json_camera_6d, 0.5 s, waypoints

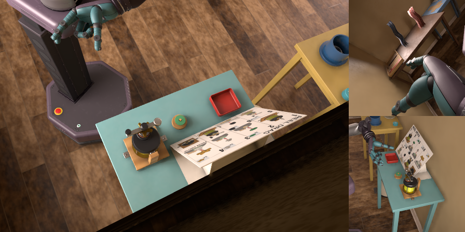R -247 -189 710, -27 94 -19, -95 -24 18, 96, tips 15 -12 123, 24 105 124, 6 106 125, -10 39 70, -22 38 62. Base. Camera 1891, 12 -35 -93
{"arm": {"position": [-0.247, -0.189, 0.710], "rotation": [-0.121, -0.232, -0.965, -0.955, -0.239, 0.177], "gripper": 0.096, "thumb": [0.015, -0.012, 0.123], "index": [0.024, 0.105, 0.124], "middle": [0.006, 0.106, 0.125], "ring": [-0.010, 0.039, 0.070], "little": [-0.022, 0.038, 0.062]}, "base": [0.000, 0.000, 0.000]}

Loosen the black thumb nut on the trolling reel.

{"arm": {"position": [-0.191, -0.128, 0.736], "rotation": [-0.347, 0.076, -0.935, -0.894, -0.327, 0.306], "gripper": 0.057, "thumb": [0.015, 0.012, 0.124], "index": [0.024, 0.079, 0.125], "middle": [0.006, 0.083, 0.125], "ring": [-0.010, 0.040, 0.066], "little": [-0.021, 0.039, 0.060]}, "base": [0.000, 0.000, 0.000]}
